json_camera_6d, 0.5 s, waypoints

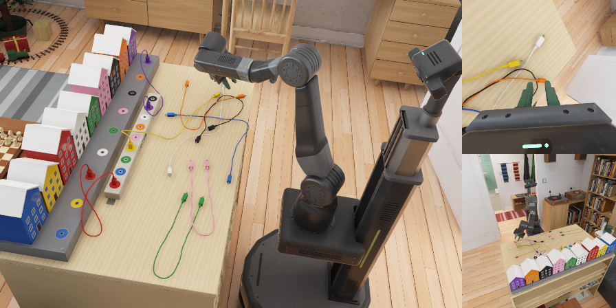R -1 -272 1731, 27 44 86, 69 -71 15, 24. Base. Camera 1962, 7 -71 -70
{"arm": {"position": [-0.001, -0.272, 1.731], "rotation": [-0.676, -0.547, 0.493, 0.686, -0.712, 0.151], "gripper": 0.024}, "base": [0.000, 0.000, 0.000]}

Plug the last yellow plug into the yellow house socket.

{"arm": {"position": [-0.028, -0.272, 1.727], "rotation": [-0.904, 0.230, 0.360, -0.101, -0.934, 0.343], "gripper": 0.024}, "base": [0.000, 0.000, 0.000]}
